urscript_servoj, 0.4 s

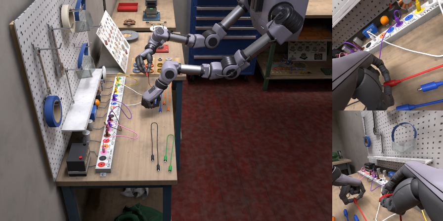R joints 40 -7 65 54 -66 -14, 676 -7 139, -7 75 -66, 89 35 30, 3, tips 15 36 124, 21 55 125, 5 54 125, -12 43 56, -28 40 51. L joints 37 -10 59 -15 -65 11, 671 194 26, -8 1 -100, -99 -9 8, 0, tips 15 -35 108, 22 -56 109, 5 -44 65, -12 -41 57, -27 -39 53. Torso joints 523. Base. Camera 811 1647 1000, -12 -82 -56, -99 14 0
servoj([0.6982, -0.1147, 1.1420, 0.9386, -1.1518, -0.2519]) # right
rq_move(246) # right
set_thumb([0.015, 0.036, 0.124]) # right
set_index([0.021, 0.055, 0.125]) # right
set_middle([0.005, 0.054, 0.125]) # right
set_ring([-0.012, 0.043, 0.056]) # right
set_little([-0.028, 0.040, 0.051]) # right
servoj([0.6511, -0.1679, 1.0351, -0.2576, -1.1420, 0.1890]) # left
rq_move(255) # left
set_thumb([0.015, -0.035, 0.108]) # left
set_index([0.022, -0.056, 0.109]) # left
set_middle([0.005, -0.044, 0.065]) # left
set_ring([-0.012, -0.041, 0.057]) # left
set_little([-0.027, -0.039, 0.053]) # left
set_torso([0.523])
set_base([0.000, 0.000, 0.0000])

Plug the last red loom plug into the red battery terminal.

servoj([0.6792, -0.1245, 1.3261, 0.6909, -1.2757, -0.0421]) # right
rq_move(255) # right
set_thumb([0.017, 0.054, 0.118]) # right
set_index([0.020, 0.045, 0.121]) # right
set_middle([0.005, 0.047, 0.121]) # right
set_little([-0.027, 0.040, 0.051]) # right
servoj([0.6910, -0.1170, 1.1887, -0.0844, -1.3818, 0.2516]) # left
set_thumb([0.017, -0.040, 0.106]) # left
set_index([0.022, -0.050, 0.106]) # left
set_middle([0.005, -0.045, 0.063]) # left
set_ring([-0.012, -0.042, 0.056]) # left
set_little([-0.027, -0.040, 0.051]) # left
